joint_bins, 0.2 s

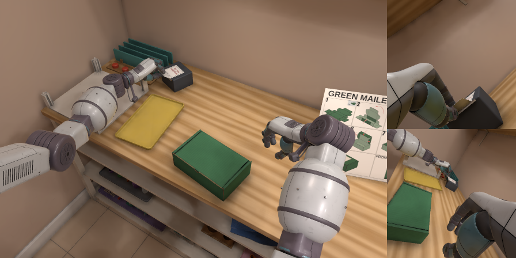R joints 59 21 -17 78 66 -82 -46, 827 -158 990, 8 16 -98, 44 88 18, 28, tips 21 34 153, 30 82 155, 6 83 154. L joints 61 19 14 35 97 -30 -107, 1019 508 899, 77 2 -64, -63 21 -75, 0, tips 21 -48 153, 25 -65 155, 9 -54 92. Torso joints 528. Base. Camera 171 -375 1770, 53 44 -72, 61 -79 -4

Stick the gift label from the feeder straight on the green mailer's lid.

128 128 128 127 128 128 127 61 128 128 128 128 128 128 128 128 128 124 131 119 142 118 132 151 1 128 125 127 128 130 127 128 128 127 128 128 128 128
